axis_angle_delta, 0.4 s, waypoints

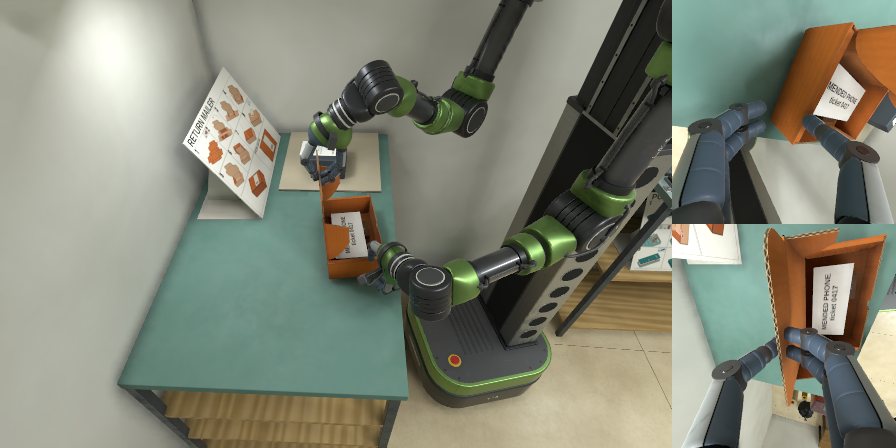R 598 -12 1103, 24 -2 -97, -97 8 -24, 0, tips 0 -7 145, 12 7 146, -12 8 146. L 494 138 923, 12 -53 -84, 23 -81 54, 40, tips 0 29 146, 12 -28 147, -12 -28 147. Base. Camera 673 651 1646, -11 -68 -73, -98 18 -2

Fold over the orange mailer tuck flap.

right position: -1.3 0.1 -0.1; rotation: -0.07 -1.00 0.00 18.0; thumb: 0.0 2.0 -1.2; index: 0.0 -1.7 -0.8; middle: 0.0 -1.8 -0.9
left position: -0.1 0.0 -0.9; rotation: 0.85 0.51 0.12 1.5; gripper: 2.5; thumb: 0.0 -1.3 -0.2; index: 0.0 0.1 -0.1; middle: 0.0 0.0 0.0
base: 0.0 0.0 0.0
